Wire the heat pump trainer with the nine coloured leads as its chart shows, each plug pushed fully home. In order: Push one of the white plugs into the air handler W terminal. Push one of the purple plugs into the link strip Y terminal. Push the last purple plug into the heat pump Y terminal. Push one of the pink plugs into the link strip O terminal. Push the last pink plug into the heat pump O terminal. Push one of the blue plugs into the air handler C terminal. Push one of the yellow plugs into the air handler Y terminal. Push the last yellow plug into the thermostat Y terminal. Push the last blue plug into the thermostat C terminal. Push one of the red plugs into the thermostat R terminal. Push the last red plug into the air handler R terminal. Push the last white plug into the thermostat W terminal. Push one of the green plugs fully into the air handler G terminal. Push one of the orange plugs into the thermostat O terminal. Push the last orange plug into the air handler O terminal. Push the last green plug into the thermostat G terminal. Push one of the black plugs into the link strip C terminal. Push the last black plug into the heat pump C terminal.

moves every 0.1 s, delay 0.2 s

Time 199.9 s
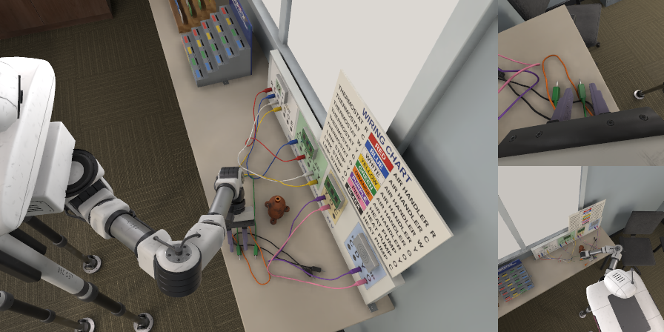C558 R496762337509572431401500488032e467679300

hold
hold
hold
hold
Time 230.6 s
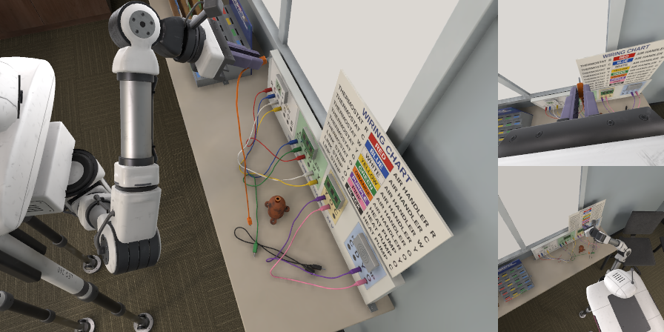C558 R508613380581552528532500405011e451648303

hold
hold
hold
hold
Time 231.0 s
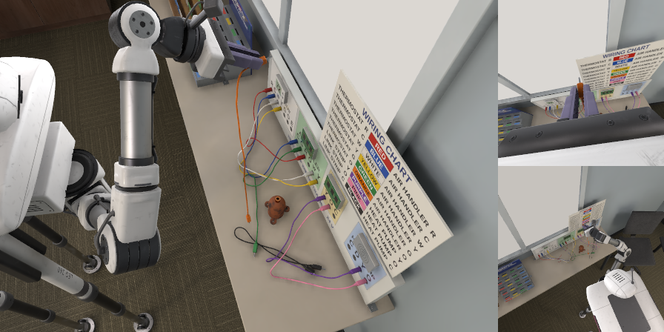C558 R508613380581552528532500405011e451648303

hold
hold
hold
hold
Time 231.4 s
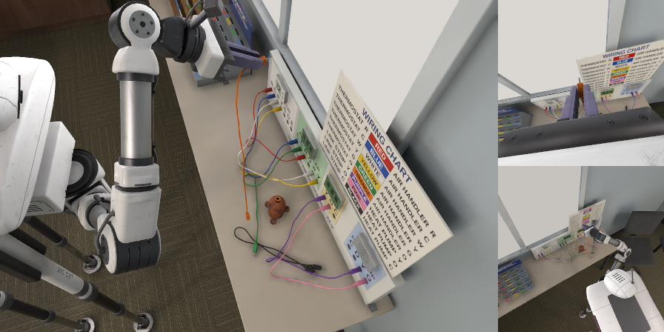C558 R508613380581552528532500405011e451648303

hold
hold
hold
hold
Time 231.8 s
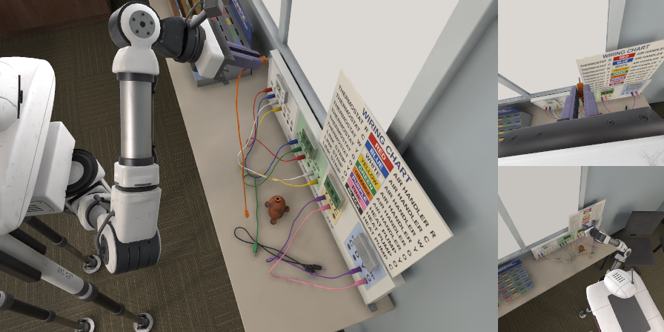C558 R508613380581552528532500405011e451648303

hold
hold
hold
hold
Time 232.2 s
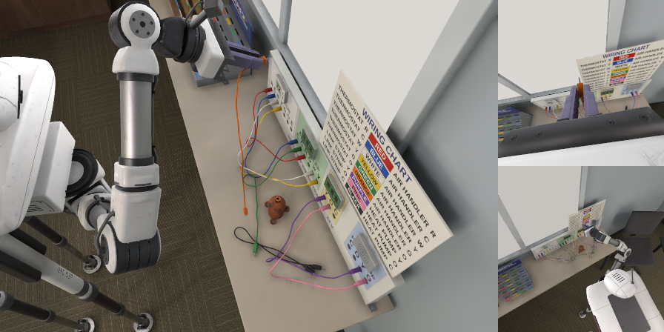C558 R508613380581552528532500405011e451648303

hold
hold
hold
hold
